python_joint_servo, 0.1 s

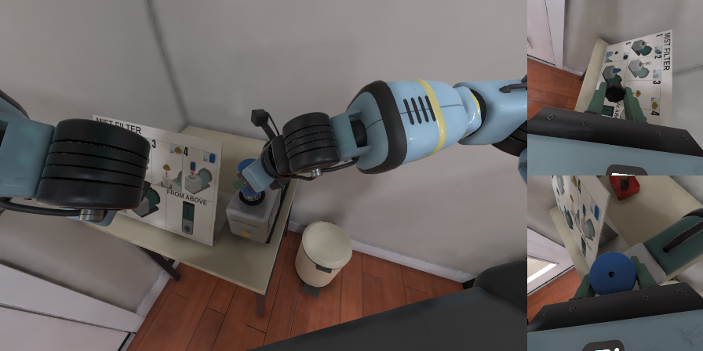R joints 129 37 -102 124 -120 56 61, 505 -43 978, 51 41 -76, 62 -79 0, 55. L joints 152 29 -114 130 -106 99 164, 472 197 1040, 58 46 -67, 80 -46 38, 30. Torso joints 397. Base. Head -12 46. Camera 196 -17 1302, 68 -14 -72, -21 -98 0
right.servo_j([2.260, 0.642, -1.778, 2.157, -2.088, 0.976, 1.061])
right.gripper.move(0.055)
left.servo_j([2.647, 0.507, -1.997, 2.267, -1.846, 1.736, 2.867])
left.gripper.move(0.030)
torso.move(0.397)
base.move(0.000, 0.000, 0.000)
head.move(-0.209, 0.803)

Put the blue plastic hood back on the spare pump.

right.servo_j([2.248, 0.642, -1.781, 2.158, -2.105, 0.975, 1.068])
right.gripper.move(0.045)
left.servo_j([2.646, 0.507, -1.997, 2.267, -1.847, 1.735, 2.867])
left.gripper.move(0.021)
head.move(-0.210, 0.801)
